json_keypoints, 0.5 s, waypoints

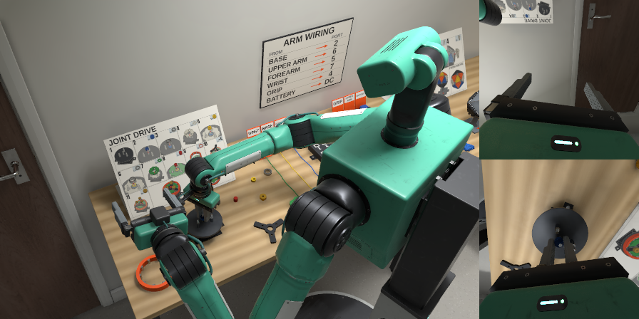R 513 209 888, 0 0 -100, 98 21 0, 18. L 402 468 1265, 97 -23 -7, 24 95 19, 110. Base. Camera -195 769 1996, 50 -52 -69, -72 -70 1
{"right": {"points": [512.4, 209.8, 1007.6, 494.3, 205.2, 887.5, 531.7, 213.4, 887.7]}, "left": {"points": [285.2, 496.0, 1273.6, 417.2, 530.2, 1277.2, 386.0, 406.4, 1252.8]}, "base": [0.0, 0.0, 0.000]}

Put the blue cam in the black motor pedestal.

{"right": {"points": [512.3, 210.4, 993.8, 502.8, 207.7, 873.8, 522.3, 212.1, 873.9]}, "left": {"points": [285.1, 496.7, 1273.3, 417.1, 530.9, 1277.0, 385.9, 407.1, 1252.6]}, "base": [0.1, 0.1, 0.000]}
